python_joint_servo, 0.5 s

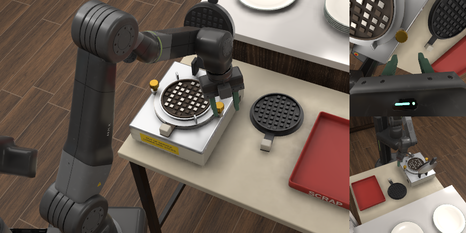R joints 33 38 86 -10 59 137, 421 -348 919, -12 -10 -99, 28 -96 7, 50. Torso joints 423. Base. Camera -493 -367 2047, 61 11 -78, 6 -99 -9
arm.servo_j([0.572, 0.659, 1.508, -0.174, 1.024, 2.387])
arm.gripper.move(0.050)
torso.move(0.423)
base.move(0.000, 0.000, 0.000)

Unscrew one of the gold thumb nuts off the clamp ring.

arm.servo_j([0.576, 0.701, 1.430, 0.001, 1.008, 2.756])
